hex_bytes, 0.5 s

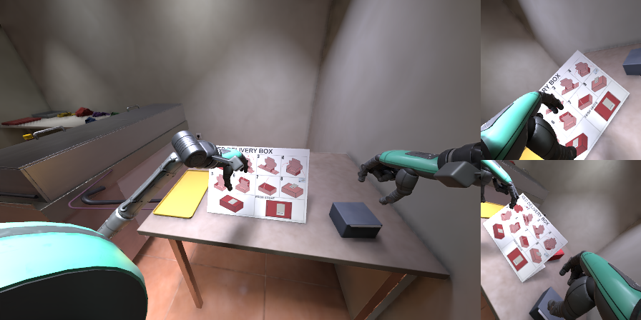R 311 262 304, -6 97 25, -23 -26 94, 32, tips 15 14 125, 15 79 125, 6 44 74, -10 40 66, -21 39 60. L -23 305 423, 12 97 21, -51 24 -83, 70, tips 15 -4 124, 23 -89 125, 7 -89 125, -10 -40 66, -21 -39 60. Base. Head 31 26. Camera 1377, -2 49 87, 100 4 0

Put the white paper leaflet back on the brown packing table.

done
